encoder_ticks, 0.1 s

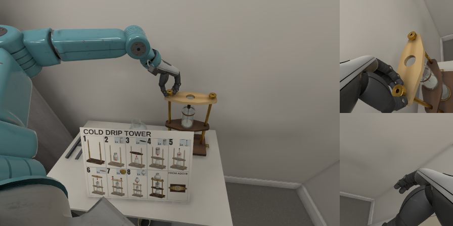R joints 104 60 -78 63 83 -70 3, 611 -490 397, 0 0 -100, 100 -1 0, 86, tips 15 -4 124, 24 97 126, 6 97 125. L joints 123 65 -114 106 87 -53 23, 532 302 341, -1 0 -100, -94 35 1, 21, tips 14 -29 124, 24 -64 125, 6 -66 125. Torso joints 309. Base. Head 33 42. Camera 138 46 652, 62 40 -67, 54 -84 0
3226,2730,1159,2763,2992,1252,2080,86,15,-4,124,24,97,126,6,97,125,3453,2788,752,3255,3039,1447,2309,21,14,-29,124,24,-64,125,6,-66,125,309,0,0,2048,2422,2526

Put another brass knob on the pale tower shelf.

3226,2729,1159,2761,2992,1252,2079,86,15,-4,124,24,98,125,6,97,125,3389,2777,816,3141,3277,1433,1874,6,15,-42,121,23,-59,123,6,-60,123,309,0,0,2048,2421,2526
